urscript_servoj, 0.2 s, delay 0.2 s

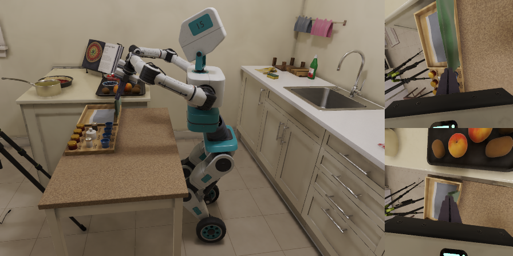R joints 111 44 -94 90 -90 81 -52, 594 -229 191, 42 6 -91, -90 -13 -42, 2. L joints 115 8 -97 79 -90 87 -12, 562 7 191, 42 6 -91, -90 -13 -42, 2. Torso joints 255. Base. Camera 179 1539 744, -5 -90 -44, -100 3 4
servoj([1.9433, 0.7713, -1.6399, 1.5623, -1.5697, 1.4203, -0.9075]) # right
rq_move(251) # right
servoj([2.0024, 0.1433, -1.6880, 1.3750, -1.5685, 1.5135, -0.2129]) # left
rq_move(251) # left
set_torso([0.255])
set_base([0.000, 0.000, 0.0000])

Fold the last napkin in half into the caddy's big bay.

servoj([1.8860, 0.7259, -1.6363, 1.4656, -1.6720, 1.2794, -0.9388]) # right
rq_move(255) # right
servoj([1.9733, 0.1130, -1.7359, 1.2778, -1.6862, 1.4226, -0.2578]) # left
rq_move(255) # left
set_base([0.000, 0.000, 0.0001])
